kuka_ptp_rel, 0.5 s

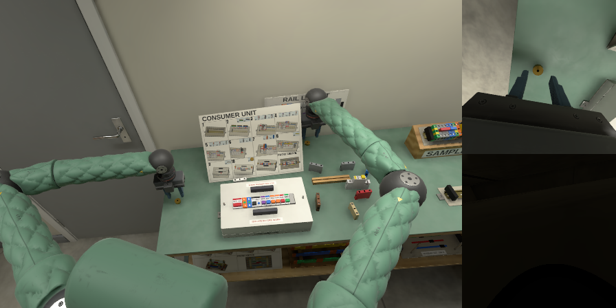R joints 86 35 -87 66 -94 89 -166, 991 -288 58, 0 0 -100, 30 -95 0, 51. L joints 96 60 -102 129 -93 82 83, 599 250 59, 0 0 -100, 26 -97 0, 43. Torso joints 619. Camera 9 -181 992, 65 19 -73, 18 -98 -10

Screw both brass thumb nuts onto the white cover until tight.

R: PTP_REL {A1 -0.81, A2 -0.03, A3 -0.23, A4 -0.08, A5 -0.33, A6 -0.86, A7 0.23}
L: PTP_REL {A1 -1.27, A2 0.06, A3 -0.47, A4 -0.12, A5 -1.45, A6 -0.84, A7 0.01}
